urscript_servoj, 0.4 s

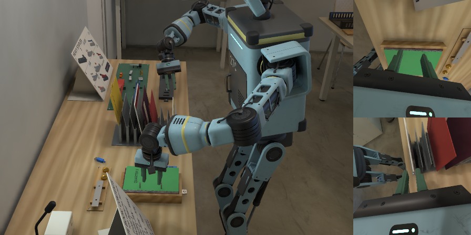R joints 88 75 -103 121 -64 49 -50, 318 -230 975, -6 66 -75, 97 -14 -21, 18. L joints 84 55 -95 83 -88 70 -84, 478 360 907, -2 -15 -99, 94 -35 3, 45. Torso joints 517. Base. Camera 633 1624 1916, -16 -85 -51, -99 16 4
servoj([1.5316, 1.3063, -1.7984, 2.1097, -1.1199, 0.8486, -0.8651]) # right
rq_move(213) # right
servoj([1.4640, 0.9603, -1.6580, 1.4503, -1.5279, 1.2277, -1.4628]) # left
rq_move(151) # left
set_torso([0.517])
set_base([0.000, 0.000, 0.0000])

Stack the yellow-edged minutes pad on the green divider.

servoj([1.4556, 1.2241, -1.8336, 2.0978, -1.2112, 0.7312, -0.8175]) # right
